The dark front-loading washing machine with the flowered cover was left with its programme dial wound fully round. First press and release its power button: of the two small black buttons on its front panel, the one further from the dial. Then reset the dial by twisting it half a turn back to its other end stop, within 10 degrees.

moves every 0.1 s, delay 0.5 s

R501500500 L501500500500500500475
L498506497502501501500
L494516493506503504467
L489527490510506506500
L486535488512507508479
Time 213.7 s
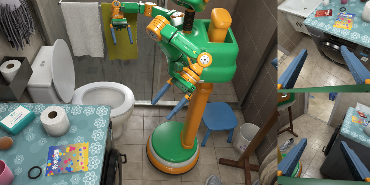C548 R476690506522541411406484470080e513673568 L515672378436561453446509584080e514621436

L482541487513507509500
L480544488513507508486
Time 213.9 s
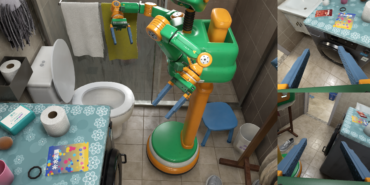C548 R476690507522541411406484470080e513673568 L515672378436561453446509584057e514621436

L479545490513507508500
R501500500 L478545493512506507500
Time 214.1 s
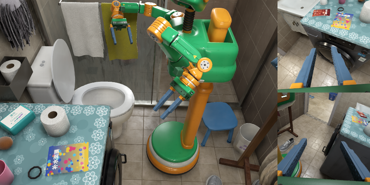C548 R476690507522541411406484470080e513673568 L512678376431561460450500587034e516621428

L477544495511505506500
L476544498510505505500
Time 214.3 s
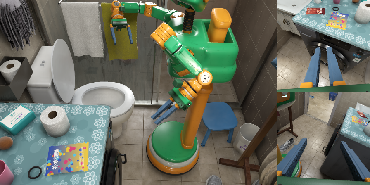C548 R476690507522541411406484470080e513673568 L509684374427560468454491588014e518621423

L475544500508504504500
L474544503507502503500
